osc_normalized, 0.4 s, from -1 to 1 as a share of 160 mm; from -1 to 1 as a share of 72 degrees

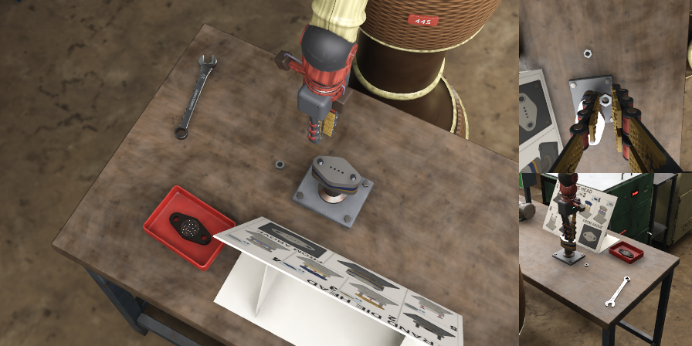R 497 -180 157, -1 0 -100, -91 42 1, 16. Camera 1139 -167 1356, -41 -8 -91, -15 99 -2

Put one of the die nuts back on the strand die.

[0.313, 0.364, -0.019, -0.002, 0.001, 0.179, 0.88]
